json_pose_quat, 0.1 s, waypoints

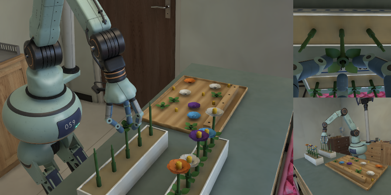R 472 -179 192, 18 1 -98, 53 84 11, 30, tips 0 -24 146, 22 14 146, -17 10 145. Base. Camera 911 -841 699, -43 77 -46, 88 48 -3
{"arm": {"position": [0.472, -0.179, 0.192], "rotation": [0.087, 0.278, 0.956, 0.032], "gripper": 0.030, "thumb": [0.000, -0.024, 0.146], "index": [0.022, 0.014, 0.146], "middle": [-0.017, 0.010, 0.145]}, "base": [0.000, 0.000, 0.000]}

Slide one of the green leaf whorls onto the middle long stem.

{"arm": {"position": [0.472, -0.179, 0.114], "gripper": 0.017, "thumb": [0.000, -0.022, 0.145], "index": [0.021, 0.010, 0.145], "middle": [-0.016, 0.010, 0.145]}}
